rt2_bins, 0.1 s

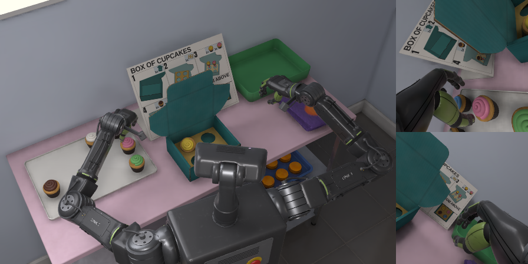R 504 -385 207, 40 13 -91, 87 27 42, 22, tips 15 28 125, 24 65 125, 6 65 126, -10 40 66, -21 39 59. L 637 119 98, 26 10 -96, -72 68 -13, 65, tips 15 -7 125, 23 -87 126, 6 -87 125, -10 -40 66, -22 -39 59. Base. Camera -599 313 1422, 63 -24 -74, -37 -93 -1

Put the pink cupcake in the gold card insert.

0 128 128 128 128 128 128 196 128 128 128 128 128 128 128 128 128 128 128 128 128 128 128 126 130 116 128 128 128 62 128 128 128 128 128 128 128 128 128 128 128 128 128 128 128 128 128 128
